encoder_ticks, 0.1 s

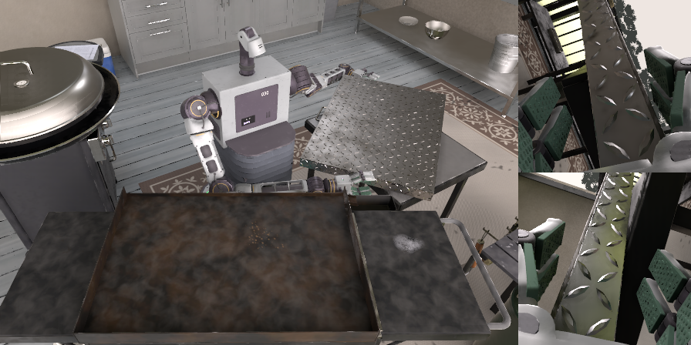R joints 36 5 -66 83 -140 2 84, 552 306 746, 43 90 4, 3 3 -100, 79. L joints -43 34 104 38 -54 98 -9, -75 894 741, 98 21 3, -3 -4 100, 79. Torso joints 129. Camera 1362 -700 1928, -64 36 -68, 49 87 0
2462,2102,1293,2994,456,2072,3004,79,1554,2436,3231,2476,1435,3158,1942,79,129

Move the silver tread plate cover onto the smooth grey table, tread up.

2445,2131,1301,3034,458,2080,2997,79,1530,2453,3241,2425,1443,3184,1922,79,129
